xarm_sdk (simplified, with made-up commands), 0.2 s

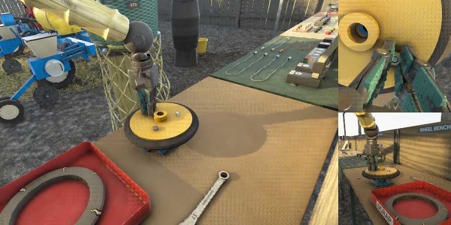R 644 -125 109, 0 0 -100, -68 -74 0, 12. Base. Camera 1199 -282 462, -77 32 -55, 42 90 -7
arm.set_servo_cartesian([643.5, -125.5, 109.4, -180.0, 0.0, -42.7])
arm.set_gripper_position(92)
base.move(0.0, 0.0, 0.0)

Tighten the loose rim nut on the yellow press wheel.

arm.set_servo_cartesian([643.0, -125.2, 109.2, -180.0, 0.0, -68.5])
arm.set_gripper_position(0)
